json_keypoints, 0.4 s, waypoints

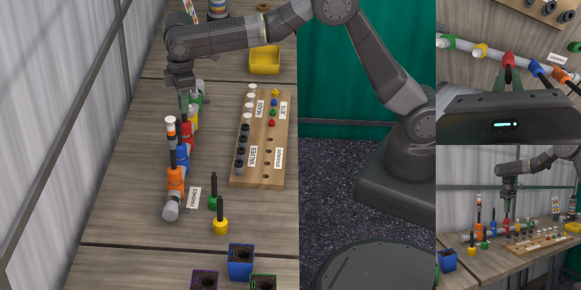R 600 315 150, 0 0 -100, -75 66 0, 14. Base. Camera -189 1369 1063, 43 -66 -62, -84 -53 -1
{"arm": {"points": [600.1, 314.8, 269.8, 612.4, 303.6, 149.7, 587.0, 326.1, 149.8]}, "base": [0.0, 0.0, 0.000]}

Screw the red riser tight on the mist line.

{"arm": {"points": [599.9, 315.0, 270.3, 616.3, 300.0, 150.2, 582.6, 329.8, 150.3]}, "base": [0.2, -0.5, 0.000]}
